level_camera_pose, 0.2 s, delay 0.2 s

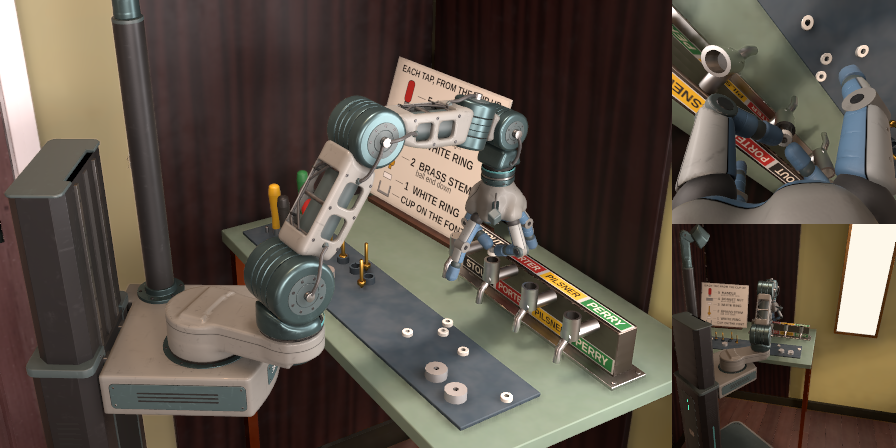R 274 882 1538, 0 100 0, -56 0 83, 11, tips 0 -15 127, 98 0 155, 0 15 127, -99 0 155. Base. Camera 1011, -1 46 89, 100 2 0
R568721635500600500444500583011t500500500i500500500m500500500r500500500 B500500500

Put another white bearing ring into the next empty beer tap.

R568722635500600500444500583000t500502499i506500497m500497498r495500498
